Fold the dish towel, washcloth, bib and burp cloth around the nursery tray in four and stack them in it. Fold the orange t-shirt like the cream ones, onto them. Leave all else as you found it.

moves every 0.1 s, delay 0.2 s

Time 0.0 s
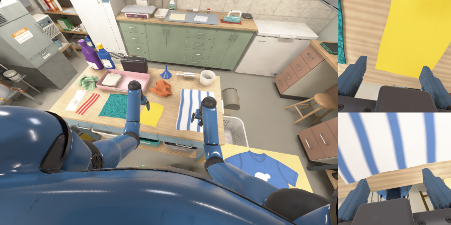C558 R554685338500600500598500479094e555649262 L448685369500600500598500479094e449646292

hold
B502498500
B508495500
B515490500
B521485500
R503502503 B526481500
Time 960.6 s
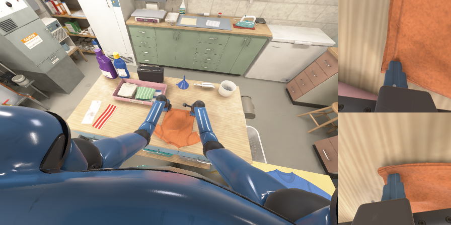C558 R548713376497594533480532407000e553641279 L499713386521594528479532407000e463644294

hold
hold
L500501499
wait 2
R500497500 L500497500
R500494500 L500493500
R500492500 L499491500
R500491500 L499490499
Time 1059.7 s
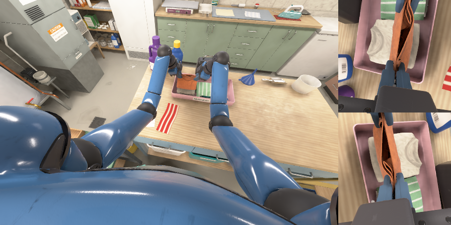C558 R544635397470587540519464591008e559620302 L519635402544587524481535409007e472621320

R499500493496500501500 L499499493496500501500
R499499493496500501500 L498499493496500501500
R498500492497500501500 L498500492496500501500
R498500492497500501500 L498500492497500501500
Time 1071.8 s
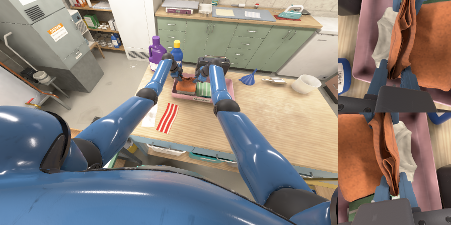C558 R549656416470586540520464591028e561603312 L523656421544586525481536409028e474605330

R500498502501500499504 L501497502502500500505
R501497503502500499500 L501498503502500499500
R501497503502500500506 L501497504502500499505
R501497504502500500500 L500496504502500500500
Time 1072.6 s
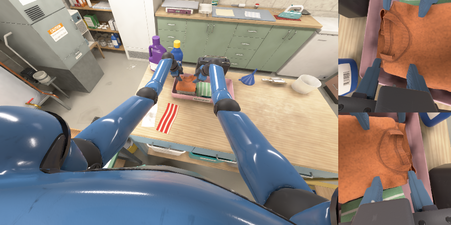C558 R549654419471584545519459589046e561602313 L524654424545584530481541411047e474605330

R501496504503500499505 L501496504502500500505
R501497504502500499500 L501497503502500499500
R500498503502500500503 L501498503502500499503
R500498502 L500498503502500500500
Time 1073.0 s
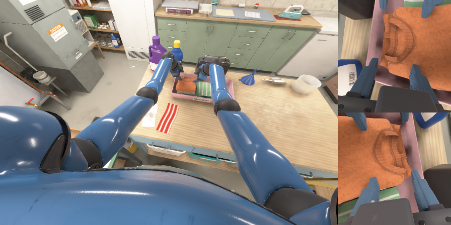C558 R550653421472583548519455588057e561602313 L524653426546583532482544412057e474604331

R501498502501500500500 L500498502
hold
hold
hold
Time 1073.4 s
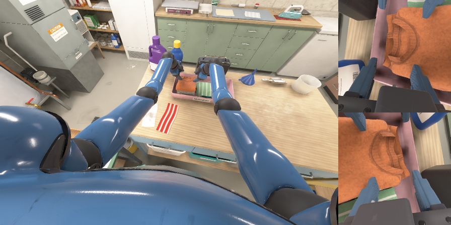C558 R550652422472582550519454587060e561601313 L525652427546582534482546413060e474604331

hold
R500500500 L501500501501500500500
R500501502501500499500 L501501502
R500502503 L501502502501500499500
R499502503501500500500 L501502503501500499500
R499502503502500500500 L501502503501500500500
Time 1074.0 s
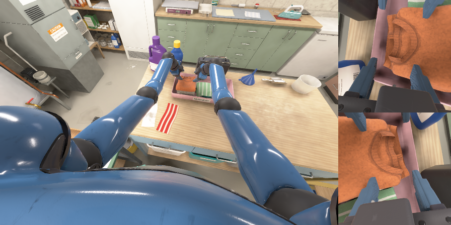C558 R550653422472582550518453586060e561600313 L525653428546582534482547414060e474603331

R500503503 L502501503502500500500
R501503502501500500500 L501503502502500500500
R501502503502500500500 L501503502502500499500
R500503502502500499500 L501503502502500499500
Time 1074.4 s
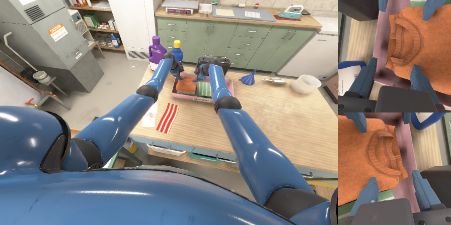C558 R550654424472581552518451585060e561599314 L526654429546581536482549415060e475602331

R500503502502500499500 L500504501
R500503501502500500500 L500503501502500500500
R500502501502500500500 L500502502
R501501502502500499500 L500501502502500500500
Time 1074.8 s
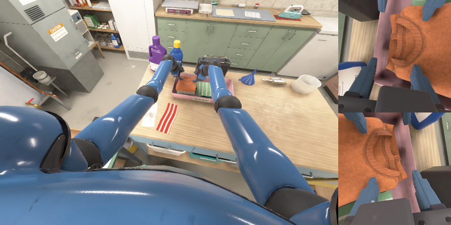C558 R550656425473580554518449584060e561599314 L526656430547580538482551416060e474603331

R501500502503500499500 L501499502503500499500
R500499502503500500500 L501500502503500499500
R500499503502500500500 L500499503503500499500
R501499504503500499500 L500499503503500500500
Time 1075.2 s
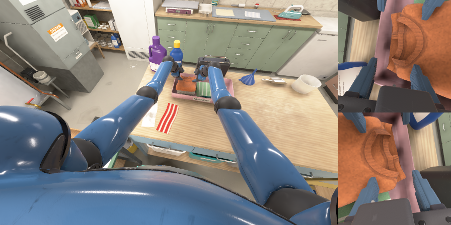C558 R550656426473577557517445582060e561601313 L526656431548577541483555418060e474604331

R501499503503500499500 L500500503502500500500
R500499502502500500500 L501499502502500499500
R500499502502500500500 L501498502503500499500
R501499502503500499500 L501499502
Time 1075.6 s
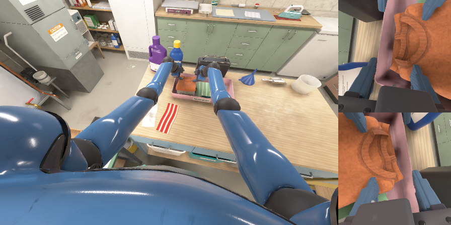C558 R550656427474575560517442580060e561601313 L526656432548575544483558420060e474605330

R501499502 L501499502502500500500
R500500502502500500500 L500499502502500499500
L500500501502500499500
R500500500 L500499501
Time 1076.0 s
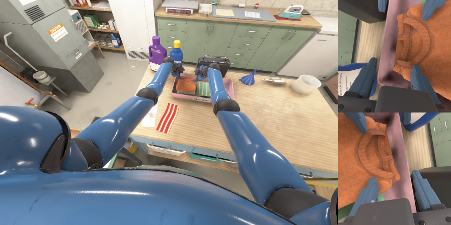C558 R551656429474573563516439578060e561602313 L527656433549574547483560422060e474606330

L500499500
hold
hold
R500498499 L500498500
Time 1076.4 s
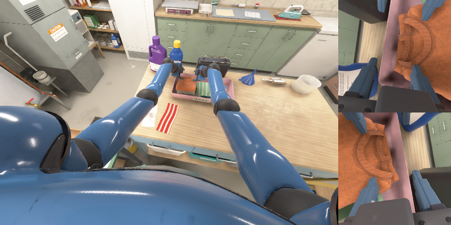C558 R551656429474573563516439578060e561602312 L526656434549573547484561423060e474606330

R500496499 L500497499
R500495499 L500495499
R500494499 L499495498
R500493498 L499493498
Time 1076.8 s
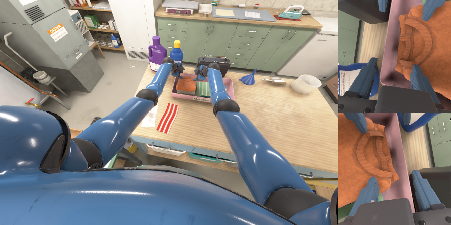C558 R551655428474573563516439578060e561604312 L526655434549573547484561423060e474607329

R500493496 L498493497
R501493495 L498492497
R501492495500500500503 L497492496500500500503
R501490495 L497491495499500500500
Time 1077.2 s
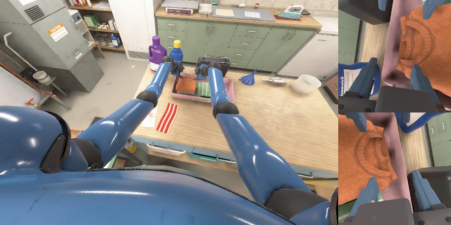C558 R551651427474573563516439578060e561607310 L526651432549573548484561423060e473609328

R501490493499500500505 L496490493498500501505
R503488489498500500500 L493488491
R505488486498500500508 L490488489498500500508
R505488484498500501500 L488488488497500500500
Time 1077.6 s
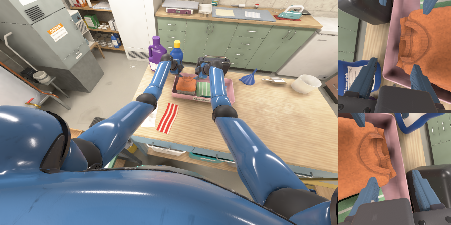C558 R552646423474574562517441579068e561611308 L523647429549574546483560421068e472613326

R506488483497500501503 L488487488498500501503
R506490484 L488490487498500501500
R506491484498500500503 L488491488498500500503
R506492484498500501500 L488492488498500500500
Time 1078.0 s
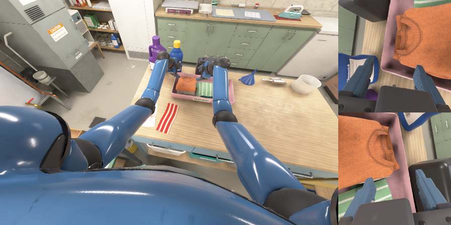C558 R555642417474576560517443580071e562617304 L518642424548576544483557420071e470617324

R506493484498500501500 L487492488498500500500
R506493484498500500500 L487494488498500501500
R506494484498500500504 L488494489498500501505
R506495485 L489495489498501500500
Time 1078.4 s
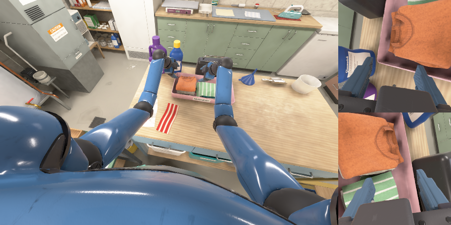C558 R557639409474577557518445582074e564621301 L513639419547577542483555418074e467621321

R506496487498499501500 L489496490
R505497488 L490497491499500500500
R504497490499500500500 L492498492
R502499494 L495498495499500500500
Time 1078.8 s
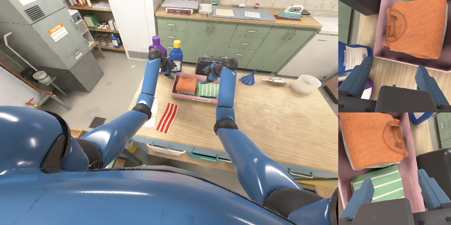C558 R560637403473578556518447583078e565623298 L508637414548578540482553417079e464624320

R501499498
hold
hold
hold
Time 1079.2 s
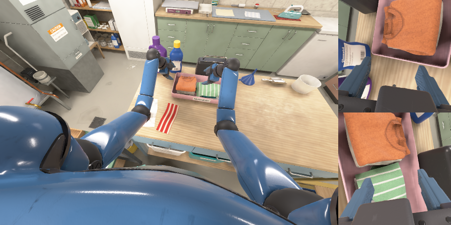C558 R561637402473579555518448583078e566624298 L506636413548579539483552417079e464625319

hold
R503498493501500500503 L496498495501500500503
R506496487502500500505 L491496490501500500504
R508494482 L488494486501500500500
R509493480502500499507 L487493485502500500506
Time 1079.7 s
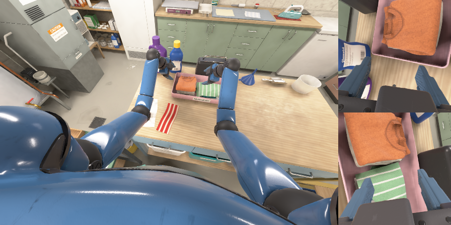C558 R562636399473578556518447583078e566626295 L505636411548578540482553417079e463626317

R510493478502500499500 L485494483503500499500
R510494476502500500500 L484494482503500499500
R510494475503500500500 L483494481502500500500
R511494474503500499504 L482494480502500500505
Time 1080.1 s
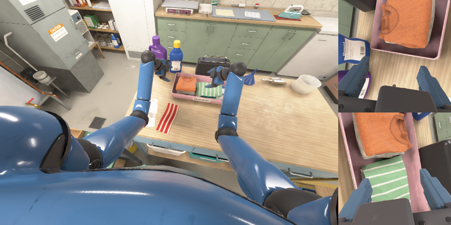C558 R566633391474577558517444581085e568632289 L499633405548576543483556419085e459632312

R512494472503500499500 L482494478503500499500
R512495471503500499500 L482495477503500499500
R511496470503499499500 L482496476503501499500
R511496470503499500500 L482497476503501499500
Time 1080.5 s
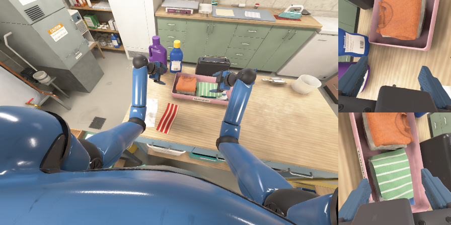C558 R571631379475574562517440578089e570638281 L491631395548574546484560422090e455638305

R510497470503500500500 L483497477503500499500
R510498471503500499503 L483497477504500499500
R510498471503500499500 L483497476504500499500
R509497471504500499500 L484498477503500500503
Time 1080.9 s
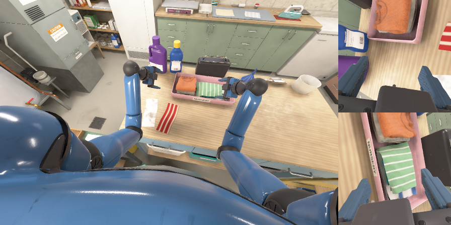C558 R576629365475571566516436575089e571644271 L483629385550571550484564425090e451644296

R508498473504500499500 L486498478503500500500
R508498475503500500500 L486498479503500499504
R508499476502500500500 L487499481503500499500
R507499478502500499500 L489499483
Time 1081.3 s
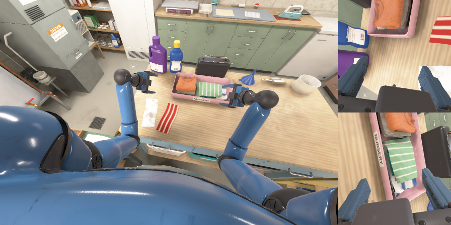C558 R580628353476567570515431571092e571648262 L476628375550567554485569429094e448648288

R505499481502500499500 L490499485502500500500
R504500485502499500500 L492499487
R503500491 L495500492501500499500
hold
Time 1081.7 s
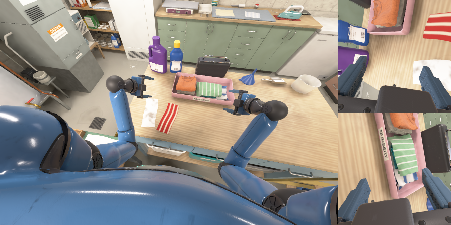C558 R583628343477565573515428568092e570650255 L471628367550565557486571431094e447650282

hold
hold
hold
hold
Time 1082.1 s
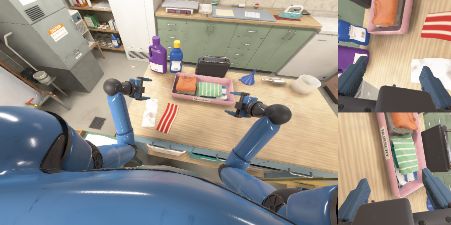C558 R583628342476564573514428568092e570650255 L470628366551564557486572432094e447651280

hold
hold
hold
hold
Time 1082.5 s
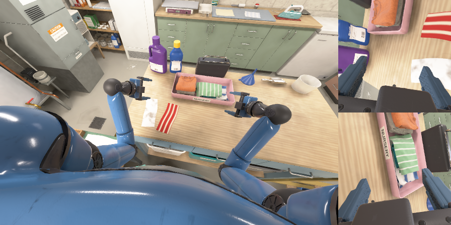C558 R583628342476565573514428568092e570650255 L470628366551564557486572432094e447651281

hold
hold
hold
hold
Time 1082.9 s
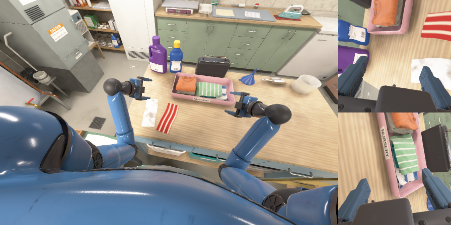C558 R583628342476565573514428568092e570650255 L470628366551564557486572432094e447651281

hold
hold
hold
hold
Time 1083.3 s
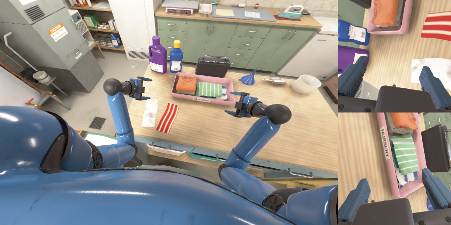C558 R583628342476565573514428568092e570650255 L470628366551564557486572432094e447651281

done
